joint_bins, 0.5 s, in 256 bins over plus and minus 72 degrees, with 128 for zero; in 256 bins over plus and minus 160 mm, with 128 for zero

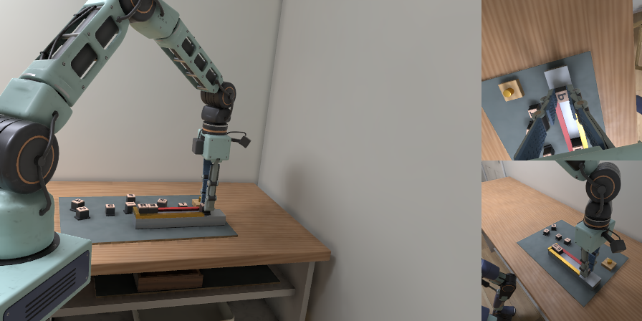R joints 7 41 -15 87 12 53 30, 562 -165 69, 0 -1 -100, -82 -58 0, 22. Torso joints 346. Camera -541 -471 482, 95 20 -25, 23 -96 12

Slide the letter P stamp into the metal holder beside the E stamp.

118 117 128 149 127 119 135 23 128
